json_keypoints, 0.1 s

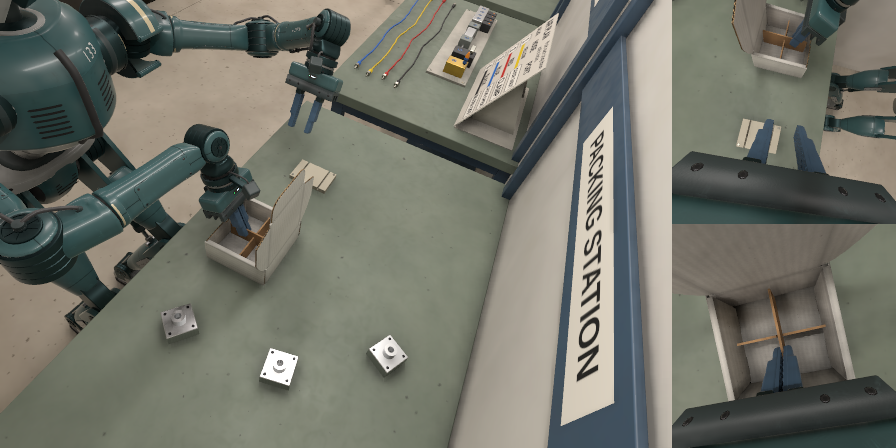R 493 13 46, 35 1 -94, 1 -100 -1, 2. L 486 252 164, 1 -49 -87, -100 -1 0, 30. Base. Camera 803 -440 747, -16 62 -76, 89 43 16
{"right": {"points": [451.6, 11.7, 158.6, 493.1, 23.6, 46.1, 493.3, 1.9, 46.0]}, "left": {"points": [484.9, 311.1, 268.7, 460.7, 251.7, 164.3, 510.5, 252.4, 164.2]}, "base": [0.0, 0.0, 0.000]}

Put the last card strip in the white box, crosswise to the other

{"right": {"points": [451.9, 10.7, 150.6, 493.5, 21.8, 38.1, 493.6, 1.8, 38.0]}, "left": {"points": [484.8, 310.9, 268.8, 460.7, 251.7, 164.2, 510.5, 252.4, 164.2]}, "base": [-0.1, -0.2, 0.000]}
